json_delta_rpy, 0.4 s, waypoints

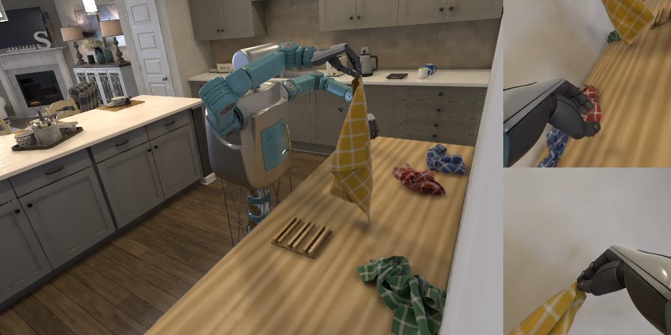R 535 -140 1426, 70 11 -70, 70 10 71, 0, tips 15 40 125, 22 50 126, 5 48 125. L 441 355 1027, 16 -11 -98, -81 56 -19, 28, tips 15 -25 124, 21 -68 125, 4 -68 125. Base. Camera 866 -1141 1616, -56 71 -43, 81 57 -11

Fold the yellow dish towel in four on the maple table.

{"right": {"position": {"x": -0.4, "y": 0.9, "z": 2.0}, "rotation": {"roll": 0.0, "pitch": -0.1, "yaw": 0.0}, "thumb": {"thumb_x": 1.9, "thumb_y": 21.8, "thumb_z": -8.5}, "index": {"index_x": -2.3, "index_y": -13.1, "index_z": -5.5}, "middle": {"middle_x": 0.1, "middle_y": -5.8, "middle_z": -3.1}}, "left": {"position": {"x": 0.0, "y": -0.1, "z": 0.1}, "thumb": {"thumb_x": 0.2, "thumb_y": -0.1, "thumb_z": 0.0}, "middle": {"middle_x": 0.0, "middle_y": 0.1, "middle_z": 0.0}}}
